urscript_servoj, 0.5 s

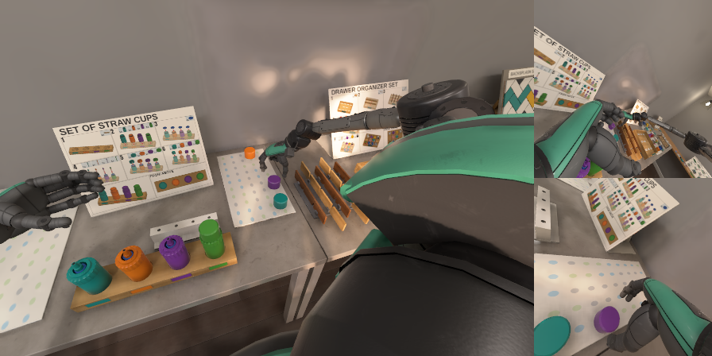R joints 78 75 -110 71 130 -28 -48, 482 -508 77, -1 0 -100, 95 31 -1, 68, tips 15 5 125, 24 88 125, 6 88 125, -10 40 66, -22 39 60. L joints 43 35 -43 87 132 -58 12, 453 -4 341, -60 -80 -6, -80 60 2, 82, tips 15 2 124, 21 -95 125, 4 -95 125, -12 -96 122, -27 -93 108. Torso joints 388. Base. Head -44 42. Camera 66 -58 612, 52 -52 -68, -70 -72 1
servoj([1.3661, 1.3115, -1.9239, 1.2374, 2.2661, -0.4860, -0.8432]) # right
rq_move(74) # right
set_thumb([0.015, 0.005, 0.125]) # right
set_index([0.024, 0.088, 0.125]) # right
set_middle([0.006, 0.088, 0.125]) # right
set_ring([-0.010, 0.040, 0.066]) # right
set_little([-0.022, 0.039, 0.060]) # right
servoj([0.7534, 0.6168, -0.7589, 1.5268, 2.2977, -1.0101, 0.2141]) # left
rq_move(36) # left
set_thumb([0.015, 0.002, 0.124]) # left
set_index([0.021, -0.095, 0.125]) # left
set_middle([0.004, -0.095, 0.125]) # left
set_ring([-0.012, -0.096, 0.122]) # left
set_little([-0.027, -0.093, 0.108]) # left
set_torso([0.388])
set_base([0.000, 0.000, 0.0000])
set_head([-0.7731, 0.7412])

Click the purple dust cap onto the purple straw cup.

servoj([1.2476, 1.2664, -1.8752, 1.1790, 2.3719, -0.4407, -0.9532]) # right
rq_move(96) # right
set_thumb([0.015, 0.012, 0.125]) # right
set_index([0.024, 0.084, 0.125]) # right
set_middle([0.006, 0.085, 0.125]) # right
set_ring([-0.010, 0.041, 0.066]) # right
set_little([-0.021, 0.039, 0.059]) # right
servoj([0.7537, 0.6163, -0.7590, 1.5259, 2.2976, -1.0104, 0.2141]) # left
rq_move(37) # left
set_middle([0.004, -0.096, 0.125]) # left
set_ring([-0.012, -0.095, 0.122]) # left
set_little([-0.028, -0.097, 0.106]) # left
set_base([0.000, 0.000, 0.0001])
set_head([-0.7711, 0.7412])
